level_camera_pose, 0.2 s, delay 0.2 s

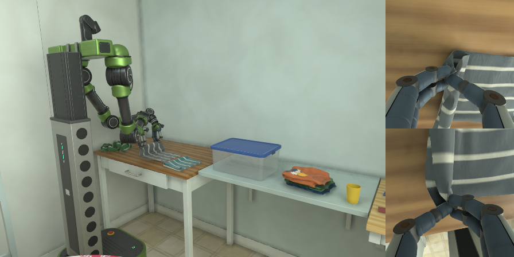R -404 541 2046, 7 100 -6, 74 -9 -66, 0, tips 0 -5 141, 12 6 144, -12 6 144. L -290 541 2177, 8 100 -5, 75 -10 -65, 0, tips 0 5 141, 12 -6 144, -12 -8 145. Base. Camera 1400, 0 20 98, 100 2 0
R399635761507600494574491434000t500500500i500500500m500500500 L427635794508600495575490435000t500500500i500500500m500500500 B500500500

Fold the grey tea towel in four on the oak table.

R409621753499600501575501434000t500515492i500486494m500486494 L438621785502600503576500435000t500485492i500513494m500516493
